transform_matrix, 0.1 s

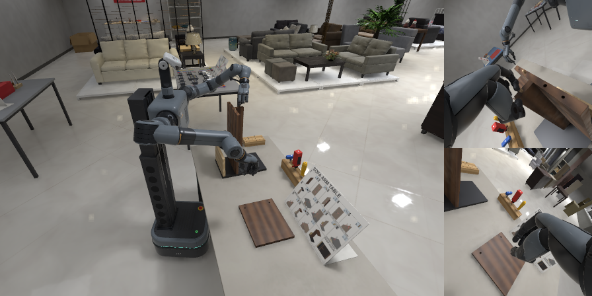R 497 -344 1064, 1 0 -100, 80 60 1, 10, tips 17 33 123, 25 60 125, 6 60 125, -14 61 121. L 471 153 1211, 0 -14 -99, -1 99 -14, 7, tips 18 -30 108, 25 -62 107, 6 -44 75, -13 -41 66. Base. Camera 434 -1231 1799, -6 83 -56, 100 6 -1
right matrix: -0.604 0.797 0.011 0.497 0.797 0.604 -0.003 -0.344 -0.009 0.007 -1.000 1.064; gripper: 0.010; thumb: 0.017 0.033 0.123; index: 0.025 0.060 0.125; middle: 0.006 0.060 0.125; ring: -0.014 0.061 0.121
left matrix: -1.000 -0.007 0.001 0.471 -0.007 0.991 -0.137 0.153 0.000 -0.137 -0.991 1.211; gripper: 0.007; thumb: 0.018 -0.030 0.108; index: 0.025 -0.062 0.107; middle: 0.006 -0.044 0.075; ring: -0.013 -0.041 0.066
base: 0.000 0.000 0.000

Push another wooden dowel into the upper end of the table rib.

right matrix: -0.604 0.797 0.009 0.499 0.797 0.604 -0.005 -0.342 -0.009 0.004 -1.000 1.064; thumb: 0.017 0.034 0.124; index: 0.024 0.060 0.125
left matrix: -1.000 -0.001 -0.006 0.471 0.000 0.993 -0.116 0.156 0.006 -0.116 -0.993 1.193; gripper: 0.009; thumb: 0.018 -0.029 0.108; index: 0.025 -0.066 0.114; ring: -0.013 -0.040 0.066
